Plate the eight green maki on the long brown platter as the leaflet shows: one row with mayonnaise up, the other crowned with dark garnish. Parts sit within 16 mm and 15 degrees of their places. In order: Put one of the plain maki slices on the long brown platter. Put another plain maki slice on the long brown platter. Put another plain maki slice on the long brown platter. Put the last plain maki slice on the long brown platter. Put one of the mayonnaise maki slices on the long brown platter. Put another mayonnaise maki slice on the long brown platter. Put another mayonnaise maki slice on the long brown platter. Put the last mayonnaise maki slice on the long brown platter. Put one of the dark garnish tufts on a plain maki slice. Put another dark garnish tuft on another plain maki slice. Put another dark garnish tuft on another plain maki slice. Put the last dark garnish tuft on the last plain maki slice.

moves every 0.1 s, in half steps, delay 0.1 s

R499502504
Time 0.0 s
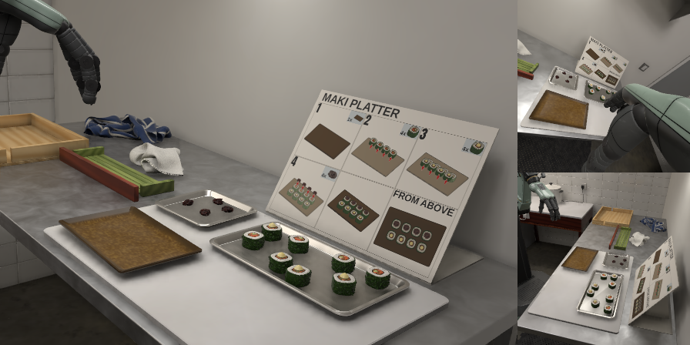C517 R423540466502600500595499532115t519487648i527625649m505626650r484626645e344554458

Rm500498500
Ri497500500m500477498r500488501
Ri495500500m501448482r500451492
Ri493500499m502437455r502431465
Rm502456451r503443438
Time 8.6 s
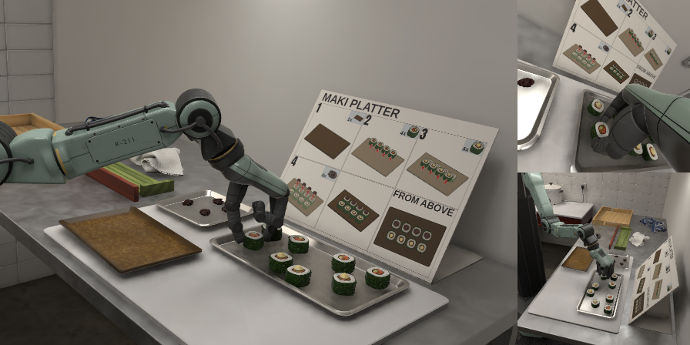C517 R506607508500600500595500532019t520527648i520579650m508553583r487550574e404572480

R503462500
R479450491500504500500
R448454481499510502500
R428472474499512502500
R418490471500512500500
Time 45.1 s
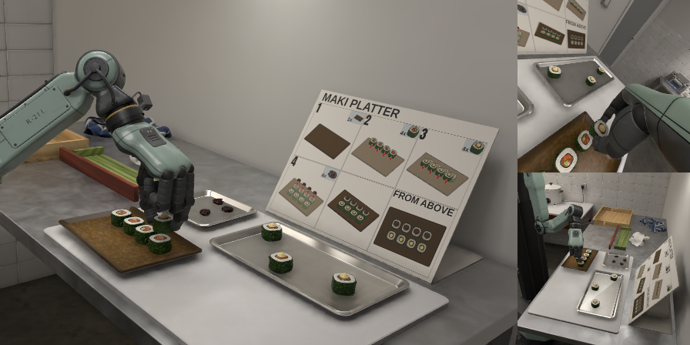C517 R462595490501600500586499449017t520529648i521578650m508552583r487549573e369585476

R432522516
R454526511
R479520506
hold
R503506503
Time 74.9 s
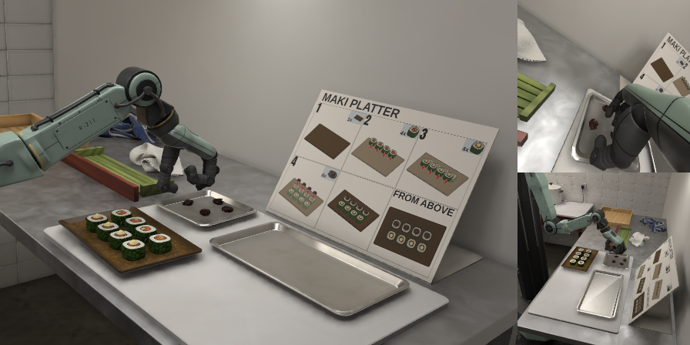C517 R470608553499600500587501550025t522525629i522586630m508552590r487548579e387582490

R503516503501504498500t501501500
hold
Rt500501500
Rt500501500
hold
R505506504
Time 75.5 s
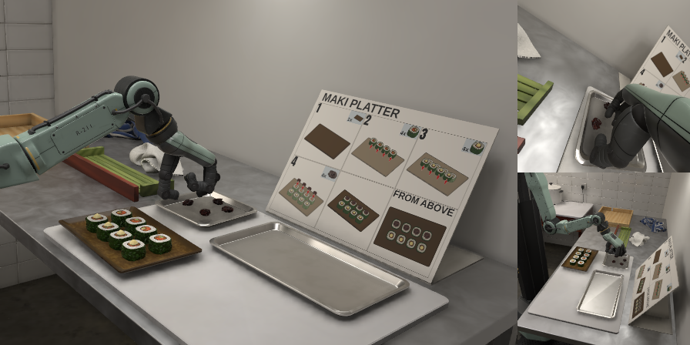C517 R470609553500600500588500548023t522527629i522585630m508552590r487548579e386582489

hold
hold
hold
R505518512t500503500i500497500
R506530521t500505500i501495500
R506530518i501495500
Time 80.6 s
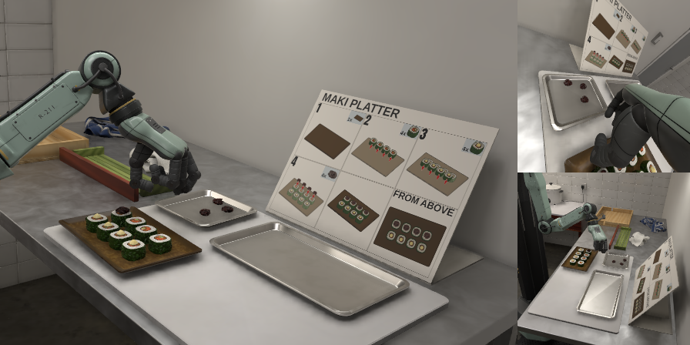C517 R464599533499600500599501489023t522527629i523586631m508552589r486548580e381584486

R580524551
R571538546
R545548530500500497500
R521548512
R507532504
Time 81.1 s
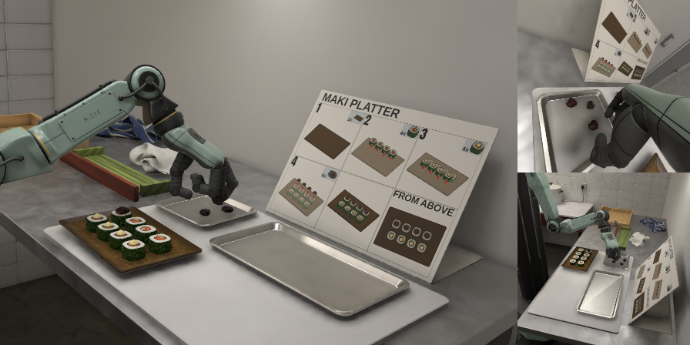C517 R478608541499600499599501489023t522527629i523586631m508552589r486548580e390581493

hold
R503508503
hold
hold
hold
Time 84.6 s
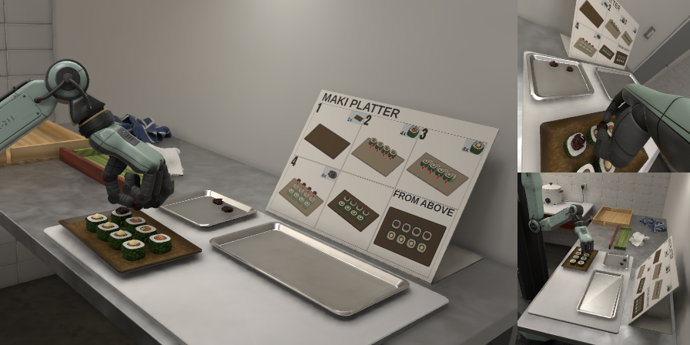C517 R450602511500600500599500489007t522536629i525571630m508554578r487550570e361585472

R502508501
hold
R502506501
hold
hold
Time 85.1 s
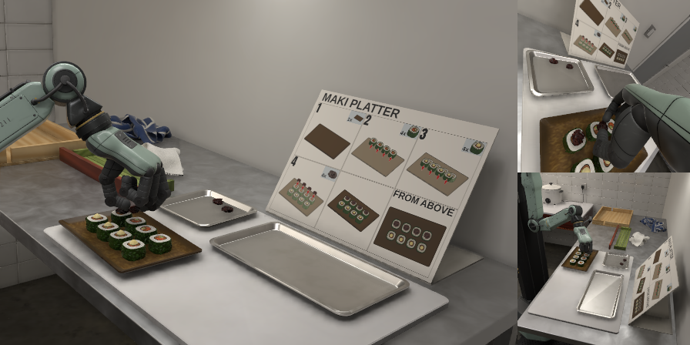C517 R450602511500600500599500489007t522536629i525571630m508554578r487550570e361585471

R503506500
hold
R502506501
hold
R502506501
R502508501t501503499i500498499
R506518502t500501500i500499500
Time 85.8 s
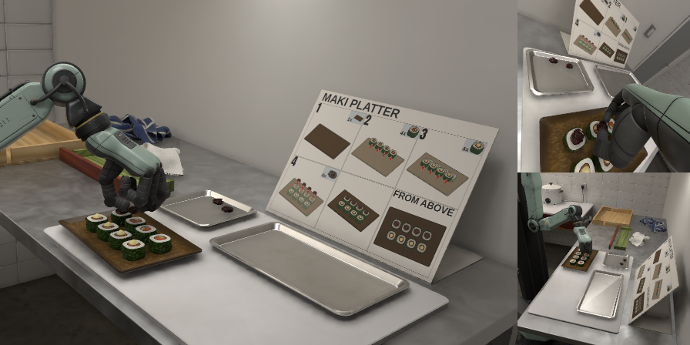C517 R450602511500600500599500489007t522536629i525571630m508554578r487550570e360585471

R507530504t500499500i500501500
R505528504
R503516503t500499500i500501500
R502510501t500498500i500502500
Rt500496501i500503500
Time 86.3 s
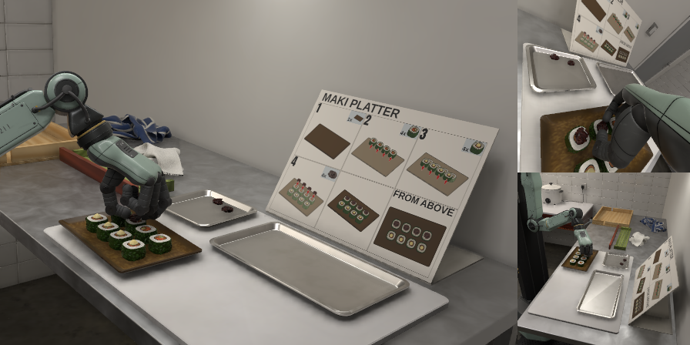C517 R451606511500600500599500489009t522535629i524573630m508554578r487550570e359585471

Rt500495500i499507500m500499503r500499503
Rt500498499m500499507r500499506
R504502501t500501499m500500507r500499507
R504498501m500500507r500499506
R509486508r500499504
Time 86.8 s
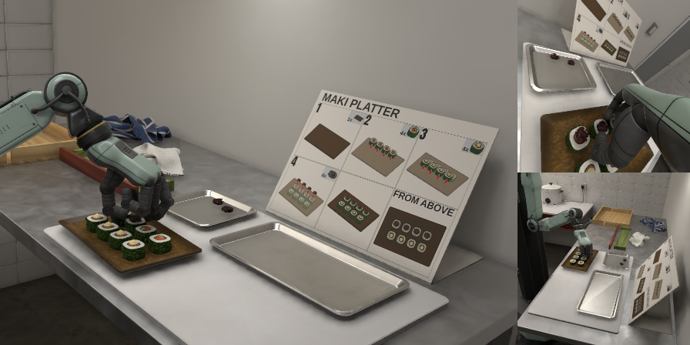C517 R451606511500600500599500489016t522531629i523580630m508553585r487549576e359585471

R517476517t500501500m500500503
R538476536r500500501
R555482553
R566492565
R570500569
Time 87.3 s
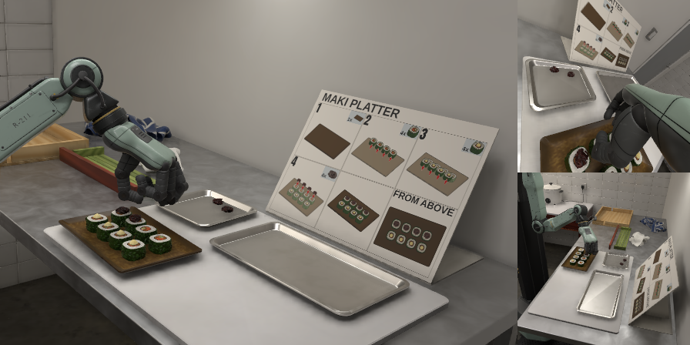C517 R460600519500600500599500489015t522532629i523580630m508553589r487548579e375585480

R572504570
R572504570
R572506570
R572512570
R570524566
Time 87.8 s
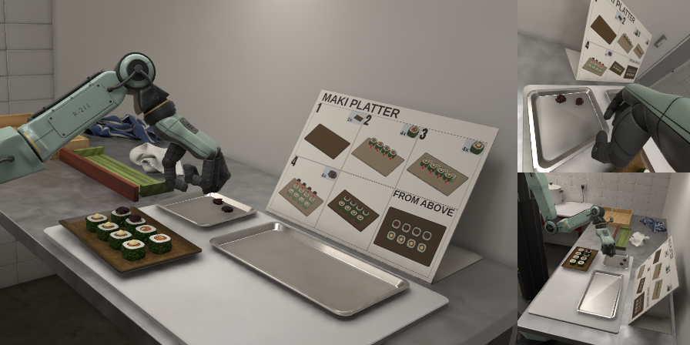C517 R479600538499600499599501489015t522532629i523580630m508553589r487548579e394580495

R563536559
R541548539
R520550519
R508534506
hold
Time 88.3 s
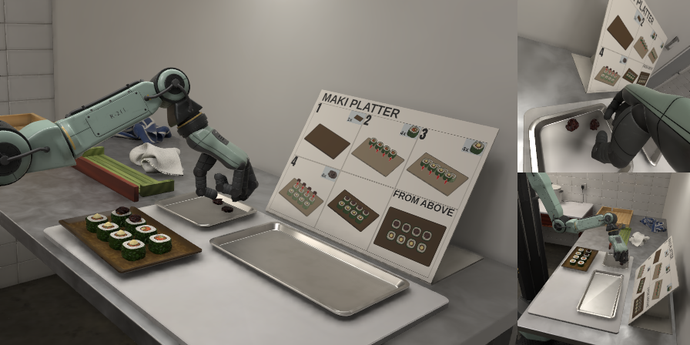C517 R489609548499600499599501489015t522532629i523580630m508553589r487548579e399577499

hold
hold
hold
hold
R506506505
R509504505
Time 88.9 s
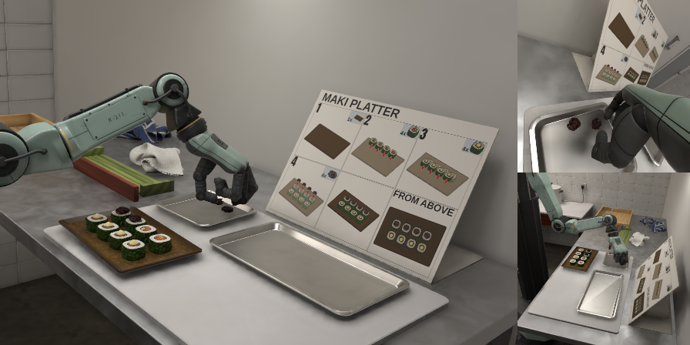C517 R489610548500600500599500489015t522532629i523580630m508553589r487548579e399577499

R507504504
hold
hold
hold
R510516510
R516526516
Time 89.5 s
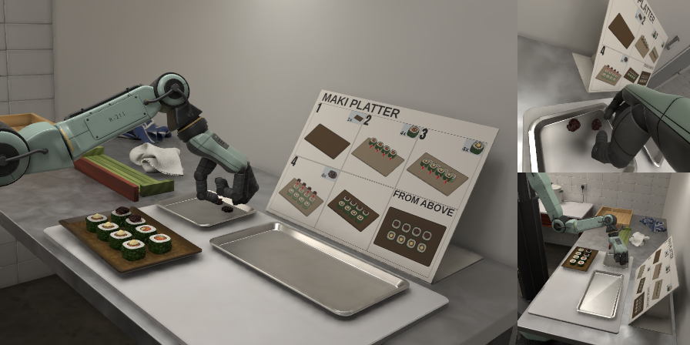C517 R490610548500600500599500489015t522532629i523580630m508553589r487548579e400577500

R515526513
R509522508
R503516505
R500512503
hold
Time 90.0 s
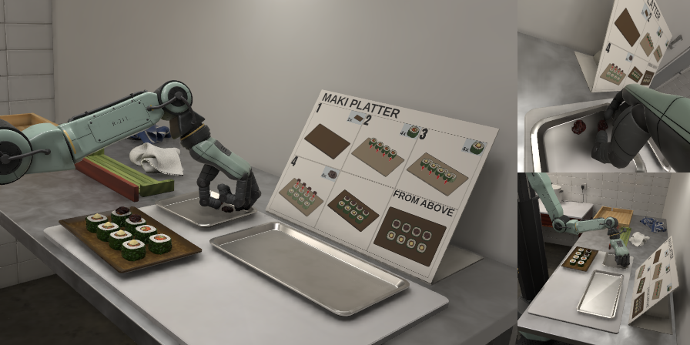C517 R491614550500600500599500489015t522532629i523580630m508553589r487548579e400576500

hold
hold
Ri499501501
hold
R505506504
hold
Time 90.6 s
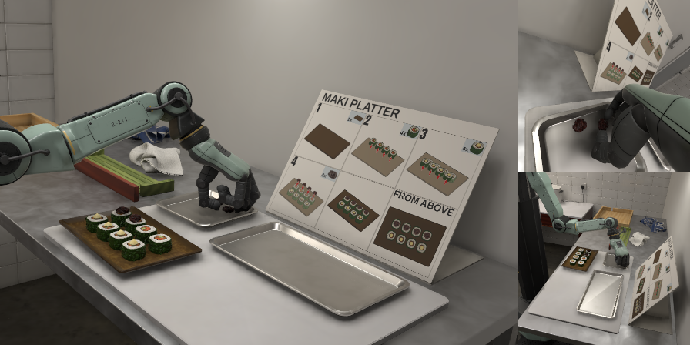C517 R491614550500600500599500489015t522533629i523580631m508553589r487548579e400577500

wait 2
R505510504t500502500i500497500
R505512504t500505500i501494500
R505512504
Ri501495500
Rt500498499i500499499
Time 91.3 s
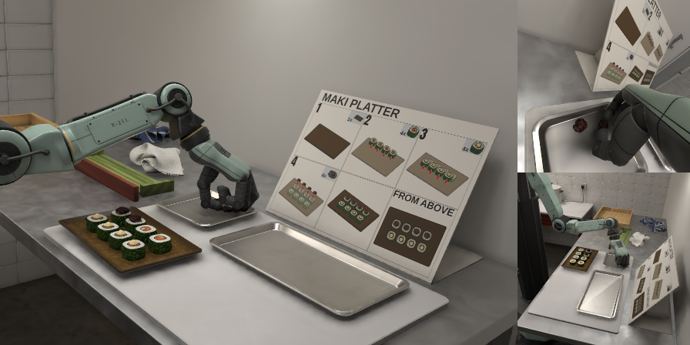C517 R491614550500600500599500489009t522536629i524575631m508553589r487548579e400577500

Rt500500498i500497498m500500498r500500498
Rt500501499m500500496r500500496
Rt500503500
Rt500503499m500500496r500500496
Ri500497500m500500496r500500497
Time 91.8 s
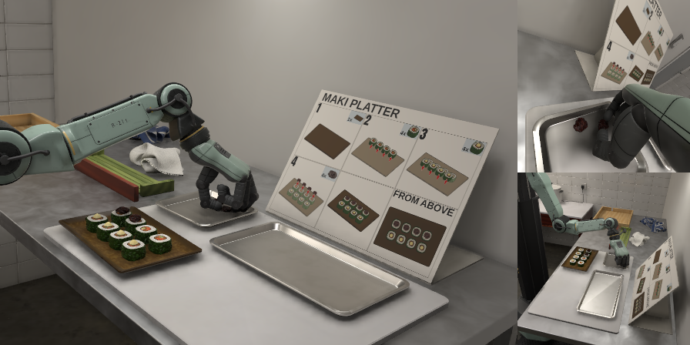C517 R491614550500600500599500489009t522536628i524575630m508553585r487548575e400577500

Rm500500496r500500497
Rm500500496r500501497
R506502502
R506494502
R505476504m500501499r500501498
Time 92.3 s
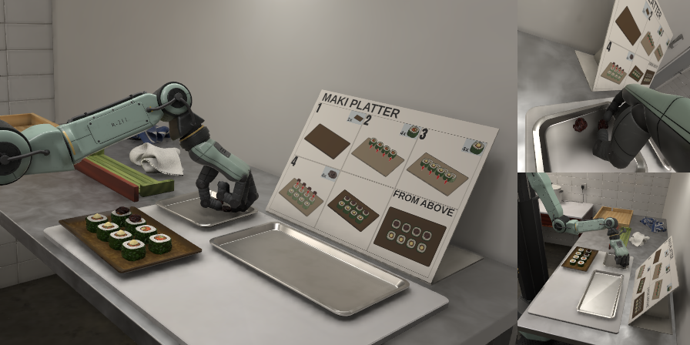C517 R491613550500600500599500489008t522536628i524575631m508553579r487549571e400577500

R503456503
R493446484
R475448458
R460466436
R450486422
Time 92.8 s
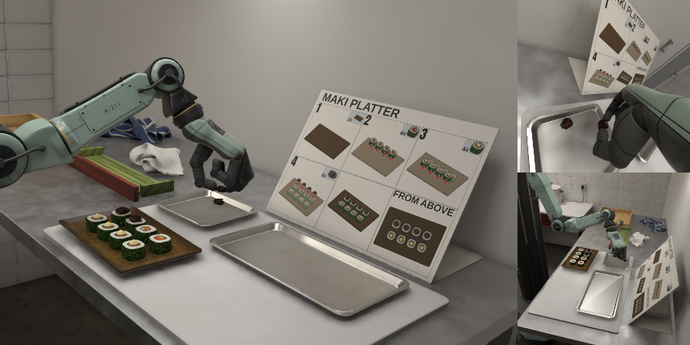C517 R485600541501600500599499489009t522536628i524575631m508554579r487550569e396579496

R447500417
R447504417
R447506417
R445506419
R445508419
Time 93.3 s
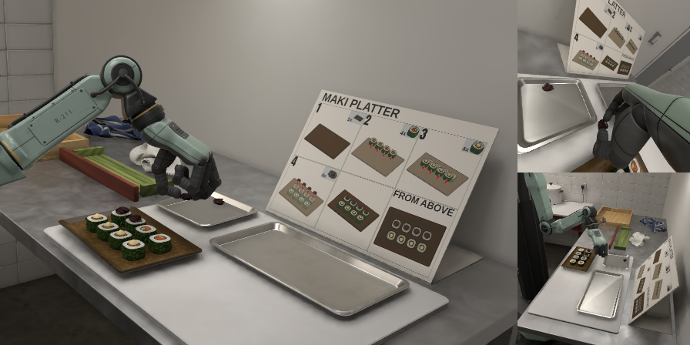C517 R469599518500600500599500489009t522536628i524575631m508554579r487550569e378584482

R447510420
R457516433
R470524452
R483522473
hold
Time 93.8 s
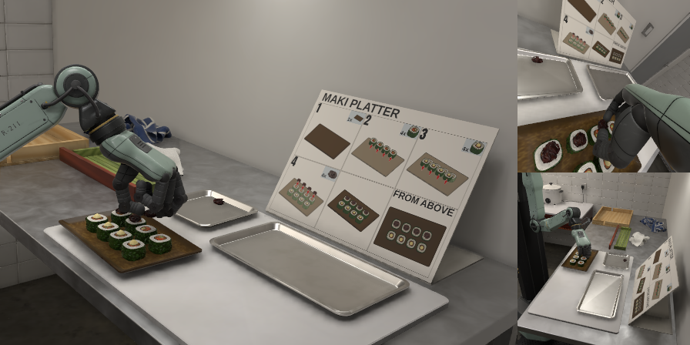C517 R457602502500600500599500489009t522536628i524575631m508554579r487550569e362585473

R503506500
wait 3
R503506500
hold
R503506500
hold
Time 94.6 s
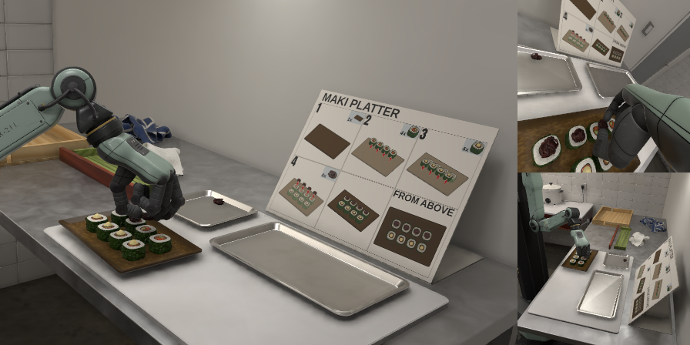C517 R457602502500600500599500489009t522536628i524575631m508554579r487550569e362585473

hold
R500520500t501502500
R499532502t500501500i500498499
R499528502t500500499i500501500
R502518501t500499499
Rt500499500i500502500
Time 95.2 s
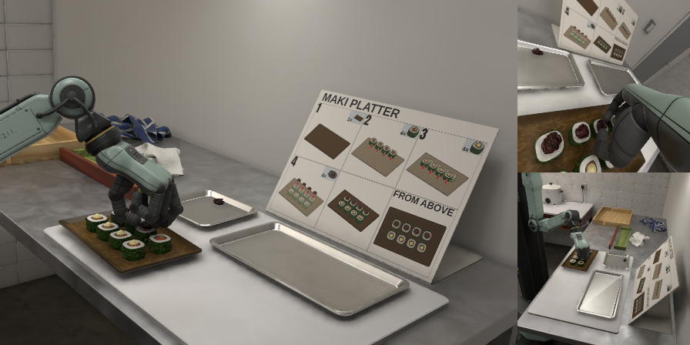C517 R457607502500600499599500489009t522536628i524575631m508554579r487550569e360585472

Rt500498500i500502500m500500501r500500501
Rt500496501i500505500m500499504r500499503
Rt500498501m500499506r500499506
R503502500m500500507r500499507
R503498503m500500506r500499506
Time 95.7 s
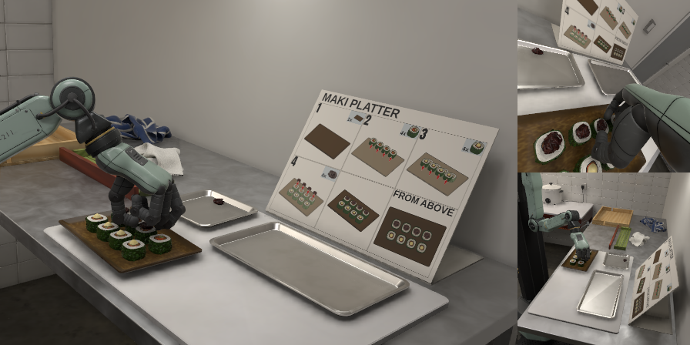C517 R457607502500600499599500489015t522533629i524580631m508553585r487549575e360585472

R508484512r500499504
R514472527500502500500i499500500m500500502
R527476556502508501500m500500501r500500501
R539484584502514501500
R546494598499518502500m500500501r500500501
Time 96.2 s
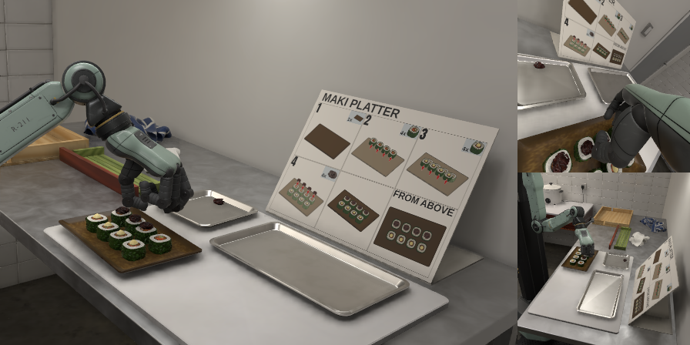C517 R462600513500600500599500483015t522533629i523581631m508553589r487548579e372585478

R547502601499520502500
R545504602500520500500
R547504603501520498500
R547506603501520498500
R547508603500520500500
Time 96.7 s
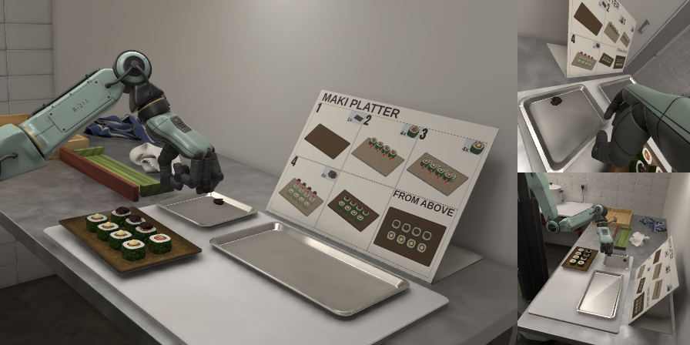C517 R474600541500600500593500464015t522533629i523581631m508553590r487548580e392579498

R547518601500520500500
R543532592501520498500
R529546563501516498500
R517552532501512498500
R508538512
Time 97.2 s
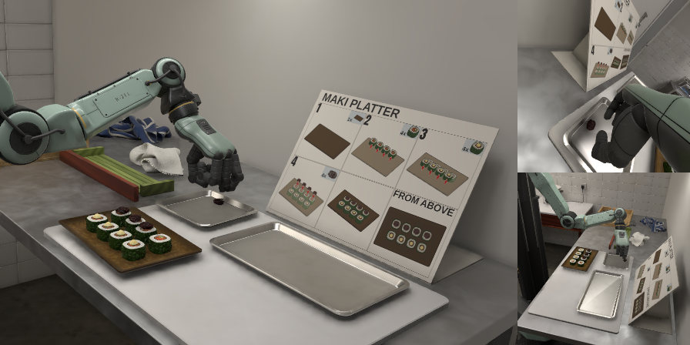C517 R483608560499600500586500448015t522533629i523581631m508553590r487548580e403571513

R506516505
R505506504
hold
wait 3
R506504505
hold
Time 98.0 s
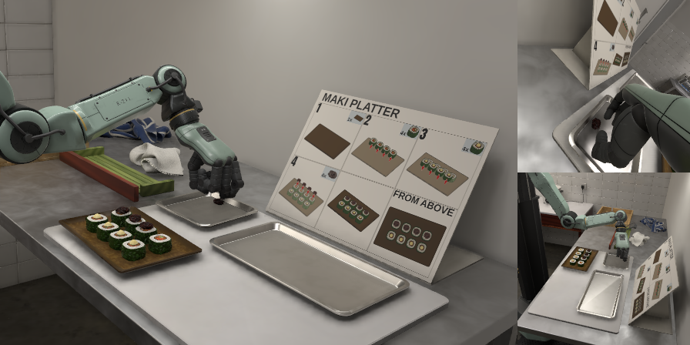C517 R483609560500600500586500448015t522533629i523581631m508553590r487548580e403571513

hold
hold
R514516509
R522526511
R520526511
R512522510
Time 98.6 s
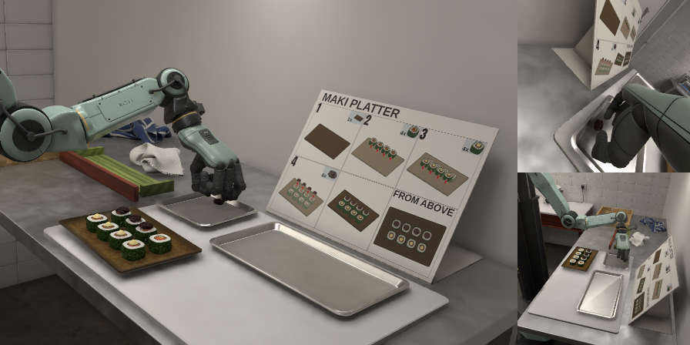C517 R485612561500600500585500448015t522533629i523581631m508553590r487548580e404570514

R508514506
hold
R505506504
hold
Rt500502500i500498500
